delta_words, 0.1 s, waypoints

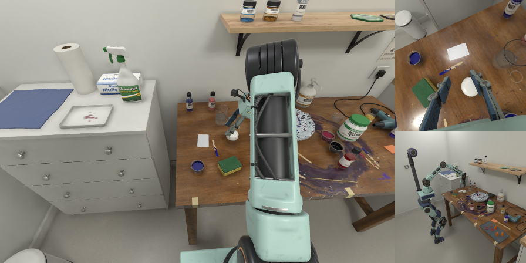R 156 589 619, -41 91 5, 10 -1 99, 56. Base. Head -4 45. Camera 706, 0 71 71, 100 0 0

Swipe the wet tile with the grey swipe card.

R left 24 down 20 away 7 tipaway 0 B500500500 E501500
